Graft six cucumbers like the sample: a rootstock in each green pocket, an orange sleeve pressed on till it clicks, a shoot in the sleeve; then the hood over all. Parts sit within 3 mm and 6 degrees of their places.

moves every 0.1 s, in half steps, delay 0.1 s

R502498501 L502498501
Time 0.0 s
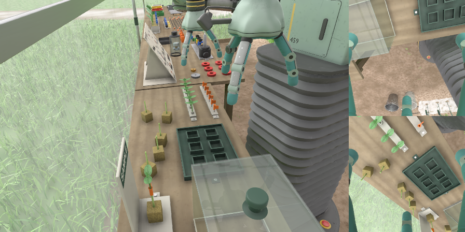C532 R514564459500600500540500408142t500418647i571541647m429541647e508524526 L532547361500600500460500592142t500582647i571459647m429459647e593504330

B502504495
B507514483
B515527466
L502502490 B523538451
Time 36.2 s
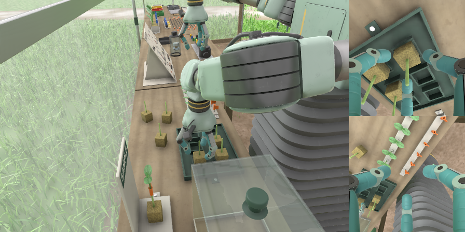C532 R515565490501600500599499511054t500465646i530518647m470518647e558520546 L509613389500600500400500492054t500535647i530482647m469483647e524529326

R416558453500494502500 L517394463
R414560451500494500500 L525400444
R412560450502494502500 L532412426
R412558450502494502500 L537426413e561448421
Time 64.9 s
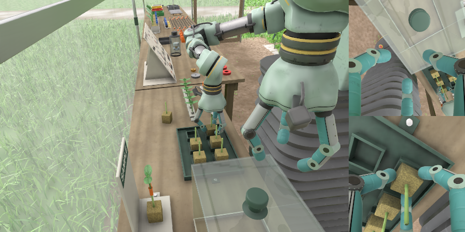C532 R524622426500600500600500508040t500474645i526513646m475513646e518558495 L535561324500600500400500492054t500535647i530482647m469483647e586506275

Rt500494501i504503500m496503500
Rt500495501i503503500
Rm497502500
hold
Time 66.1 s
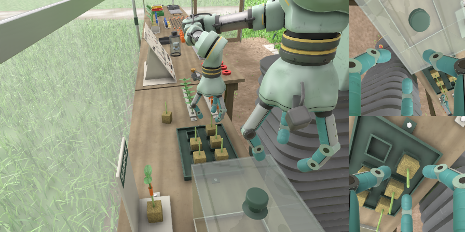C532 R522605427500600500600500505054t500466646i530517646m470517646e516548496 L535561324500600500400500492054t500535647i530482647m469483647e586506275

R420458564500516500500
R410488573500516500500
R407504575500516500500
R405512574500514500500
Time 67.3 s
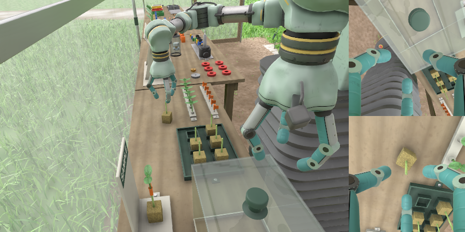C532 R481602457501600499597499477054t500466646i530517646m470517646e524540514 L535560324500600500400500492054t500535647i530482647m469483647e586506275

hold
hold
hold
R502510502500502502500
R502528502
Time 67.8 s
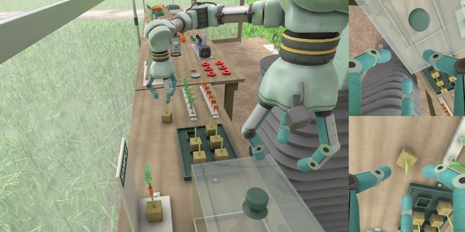C532 R481602457500600500597500478054t500466646i530517646m470517646e524540514 L535560324500600500400500492054t500535647i530482647m469483647e586506275

R502550502500504500500
R500564502
R500574502
R502574502500502502500
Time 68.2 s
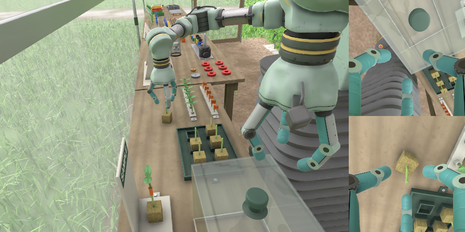C532 R481608457500600500597500476054t500466646i530517646m470517646e524545513 L535560324500600500400500492054t500535647i530482647m469483647e586506275

R502562502
R502544502
R502524502
R502508500500500500500
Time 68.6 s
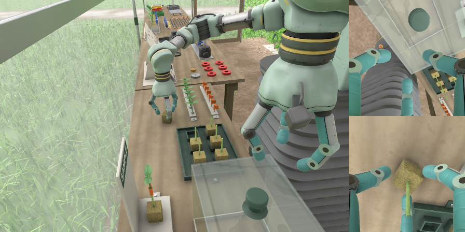C532 R481622457500600500597500475054t500466646i530517646m470517646e524552512 L535560324500600500400500492054t500535647i530482647m469483647e586506275

hold
hold
hold
Rt500503500i497498500m503498500
Rt500511500i490495500m510495500
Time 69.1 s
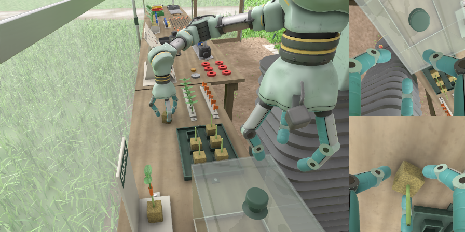C532 R481624457500600500597500475054t500466646i530517646m470517646e524553512 L535560324500600500400500492054t500535647i530482647m469483647e586506275

Ri490495500
Rt500501500i498499500m501499500
Rt500501499i495498498m504498498
Rt500502498i492496496m507496496
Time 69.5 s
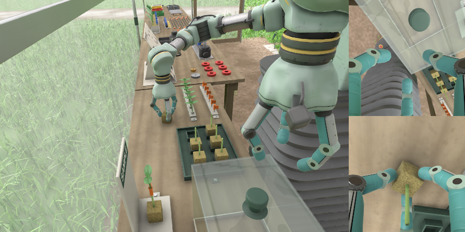C532 R481624457500600500597500475040t500473646i525514647m475514647e524553512 L535560324500600500400500492054t500535647i530482647m469483647e586506275

Ri492496497m508496497
Rt500504499i492496498m508496498
Ri492497498m508497498
hold
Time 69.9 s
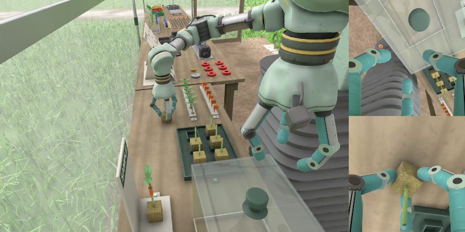C532 R481624457500600500597500475037t500475645i524512646m476512646e524553512 L535560324500600500400500492054t500535647i530482647m469483647e586506275

hold
R504480502500498500500
R506464499500496500500
R520450478500490500500
R538450453500484500500
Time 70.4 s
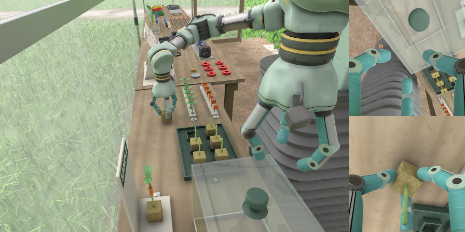C532 R481621457500600500597500476037t500475645i524512646m476512646e524551512 L535560324500600500400500492054t500535647i530482647m469483647e586506275

R558460427500480500500i492498497
R567470413500478500500
R574478406500478500500
R572480406500478500500
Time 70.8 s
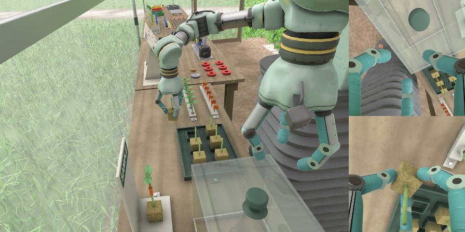C532 R490614445500600500599500487037t500475645i523512646m476512646e522548508 L535560324500600500400500492054t500535647i530482647m469483647e586506275

R570488412500478500500
R563496421500478498500m509498497
R547510444500482498500
R527522468500486500500
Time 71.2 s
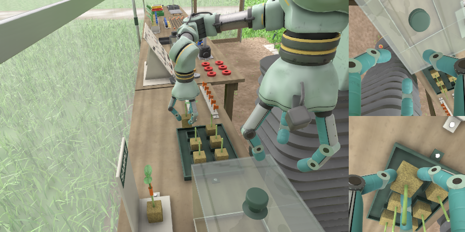C532 R503612429499600500600501501037t500475645i523512646m476512646e517548497 L535561324500600500400500492054t500535647i530482647m469483647e586506275

R511520489498492500500
hold
hold
hold
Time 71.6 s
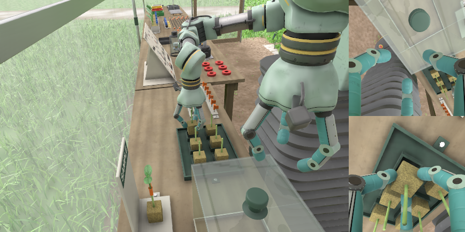C532 R506615424500600500600500508037t500475645i524512646m476513646e516550494 L535561324500600500400500492054t500535647i530482647m469483647e586506275

hold
R502504502500498500500i491498497
R502512502
R502518502
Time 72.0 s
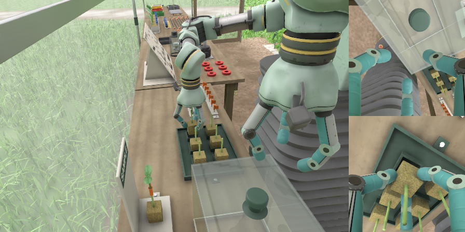C532 R506615424500600500600500508037t500475645i524512646m476513646e516551494 L535561324500600500400500492054t500535647i530482647m469483647e586506275

R502518502
R502516502
R502516502
R502516502
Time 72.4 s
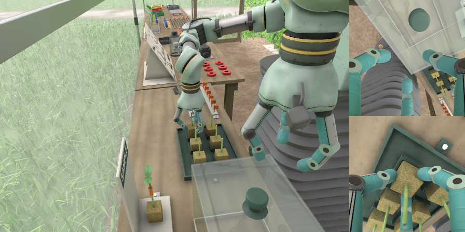C532 R506619424500600500600500509037t500475645i524512646m476513646e516553494 L535561324500600500400500492054t500535647i530482647m469483647e586506275

R502514502
R502508502
hold
hold
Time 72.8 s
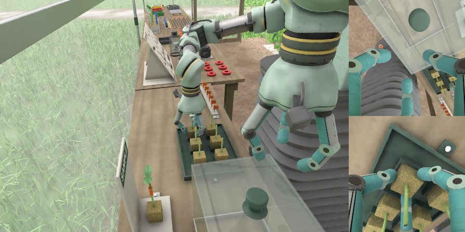C532 R506622424500600500600500509036t500476645i524513646m476513646e517555493 L535561324500600500400500492054t500535647i530482647m469483647e586506275

Ri493498498m507498498
Rt500501500i498499500m502499500
Rt500499500i501500500m499500500
Rt500497500i502501500m498501500
Rt500496500i503502500m497502500
Rt500495500i503502500m497502500
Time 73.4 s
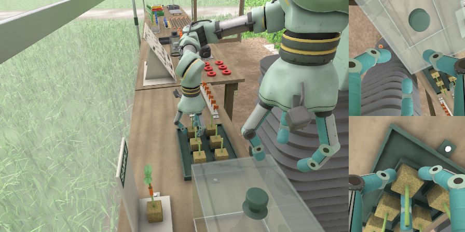C532 R506622424500600500600500509040t500474645i525513646m474513646e517555493 L535561324500600500400500492054t500535647i530482647m469483647e586506275

Rt500487501i510507500m490507500
Rt500487501
hold
Ri504503500
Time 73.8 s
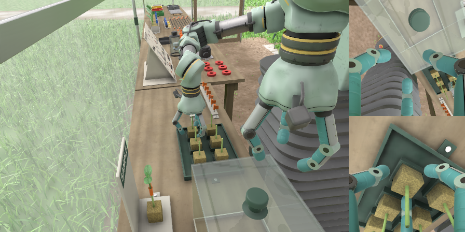C532 R506622424500600500600500509062t500461646i534519646m466519646e517555493 L535561324500600500400500492054t500535647i530482647m469483647e586506275

Rt500498500
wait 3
R502480502t500508500i493496500m507496500e498496496
R502460502t500511500i490494500m510494500e496484498
R504430504t500511500i490494500m510494500
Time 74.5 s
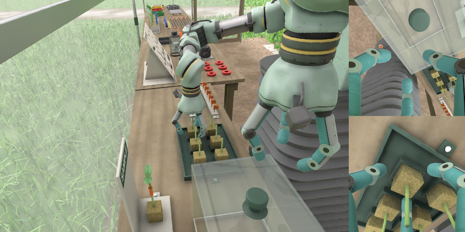C532 R506621424500600500600500509066t500460646i535521646m465520646e517555494 L535561324500600500400500492054t500535647i530482647m469483647e586506275

R509416513t500511500i490494500m510495500
R527420540t500511500i490494500m510495500
R546440572t500511500i490494500m510495500
R562472596t500502499i496498499m504498499
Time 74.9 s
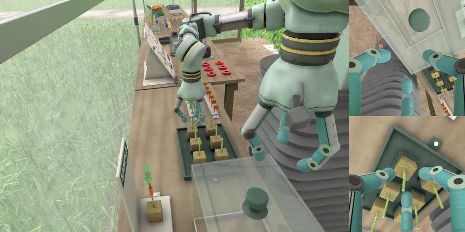C532 R507608427500600500600500509037t500474646i523513647m477513646e516547497 L535561324500600500400500492054t500535647i530482647m469483647e586506275

R567496606t500502500i498499500m502499500
R569512606t500501500i498499500m501499500
R569516606t500506499i494496498m506497498
R568522604t500499500i499500500m500499500
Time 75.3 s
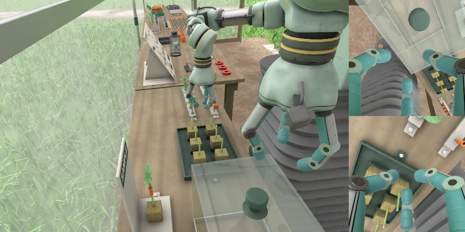C532 R517605442500600500600500509027t500478646i518511646m482511646e525545515 L535560324500600500400500492054t500535647i530482647m469483647e586506275

R564532600t500503499i496498498m504497498
R551552581t500500501i501501501m499500501
R537568557t500502500i498499500m502499500
R522568530502500500500t500504499i494496498m505497498
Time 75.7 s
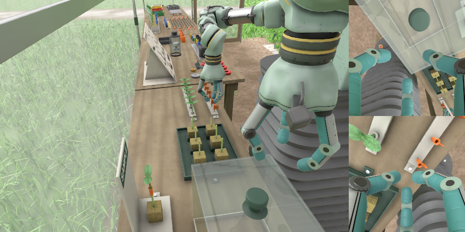C532 R530612463500600499600500509019t500482646i515509645m485508645e540547532 L535560324500600500400500492054t500535647i530482647m469483647e586506275

R509554511t500499501i501501501m499501501
R502532502t500499501i502501501
Rm497502502
hold
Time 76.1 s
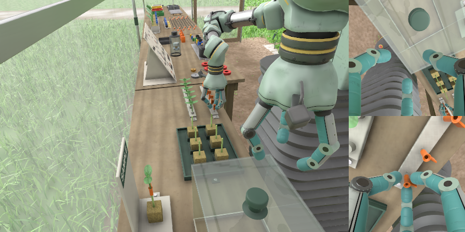C532 R532623467500600500600500509018t500482646i514508646m485508646e544553535 L535560324500600500400500492054t500535647i530482647m469483647e586506275

hold
R502496500t500504500i497498500m503498500
R502496500t500505500i496498500m504498500
Rt500505500m504498500
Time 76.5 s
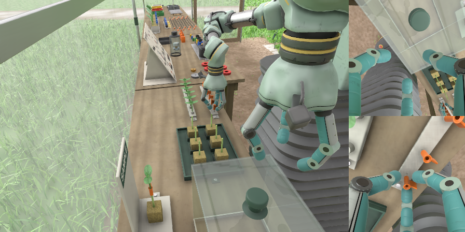C532 R533623467500600500600500509020t500482647i515509646m484509646e544553535 L535560324500600500400500492054t500535647i530482647m469483647e586506275

Rt500505500i496498500m504498500
Rt500505500i496498500m504498500
Rt500505500i496497500m504497500
Rt500500499i496497500m504497500
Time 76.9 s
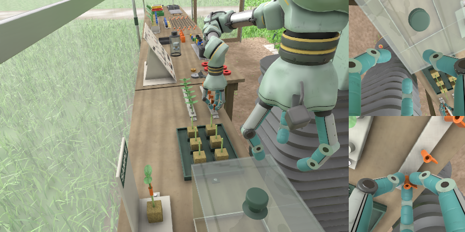C532 R532623467500600500600500509009t500488647i511506647m489506647e544553535 L535560324500600500400500492054t500535647i530482647m469483647e586506275

Rt500503499i498499499m502499499
Rt500506497i494497496m506497496
hold
hold
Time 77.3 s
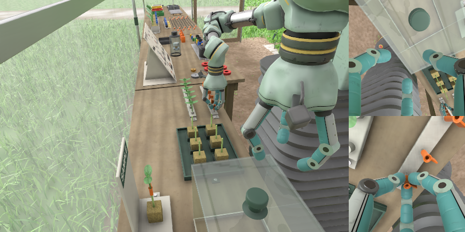C532 R532623467500600500600500509006t500489647i509505647m490505647e544553535 L535560324500600500400500492054t500535647i530482647m469483647e586506275

Ri495497497
hold
hold
R502486500
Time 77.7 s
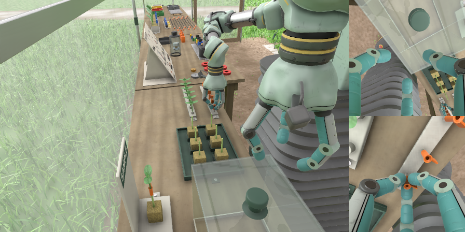C532 R532623467500600500600500509005t500490647i509505646m491505646e544553535 L535560324500600500400500492054t500535647i530482647m469483647e586506275

R502470498500496500500
R501456484500482500500
R499450466500468500500
R497454446500460500500
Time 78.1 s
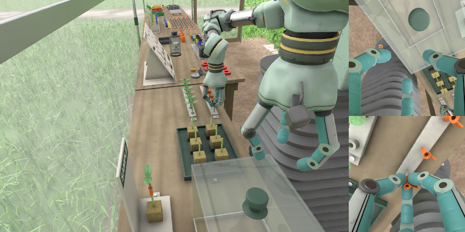C532 R532619466500600500599500512005t500490647i509505646m491506646e543551535 L535560324500600500400500492054t500535647i530482647m469483647e586506275

R496462433500458500500
R496472427500458500500
R496476425500458500500
R496478425500458500500
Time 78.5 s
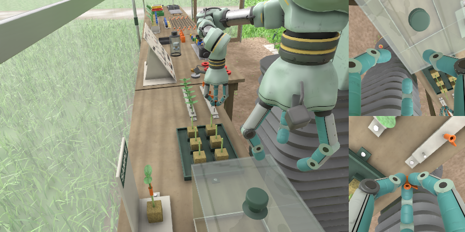C532 R531612455500600500593500538005t500490647i509505646m491506646e532547524 L535560324500600500400500492054t500535647i530482647m469483647e586506275

R496478425498458500500
R496478425498458500500
R494478425498458500500
R494478425500458500500
